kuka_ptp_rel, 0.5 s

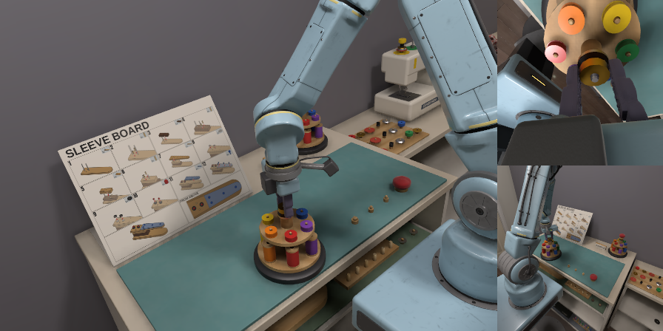R joints 4 25 45 131 -41 42 -17, 361 198 154, -1 -1 -100, 94 -33 -1, 29. Torso joints 504. Camera -135 595 645, 72 -47 -51, -60 -79 -12

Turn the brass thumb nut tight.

PTP_REL {A1 -10.57, A2 -1.68, A3 -12.88, A4 -2.23, A5 9.28, A6 -1.55, A7 41.71}
GRIP(0.0)
